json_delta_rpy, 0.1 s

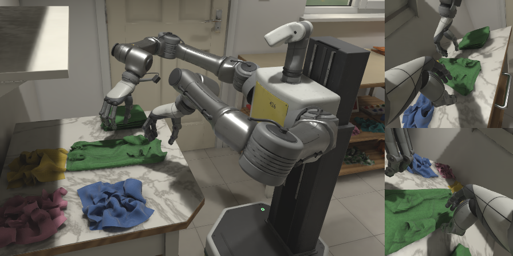R 628 -139 887, 7 4 -100, 82 57 9, 45, tips 14 20 134, 25 81 136, 6 81 136, -12 82 131. L 512 22 904, 7 -6 -100, -78 62 -9, 43, tips 14 -22 134, 25 -80 135, 7 -80 135, -11 -81 132. Base. Camera 739 922 1457, -30 -82 -49, -95 31 5

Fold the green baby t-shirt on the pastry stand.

{"right": {"position": {"x": -13.1, "y": 1.1, "z": -6.4}, "rotation": {"roll": -0.1, "pitch": -0.1, "yaw": 2.6}}, "left": {"position": {"x": -1.8, "y": 5.4, "z": -1.1}}}
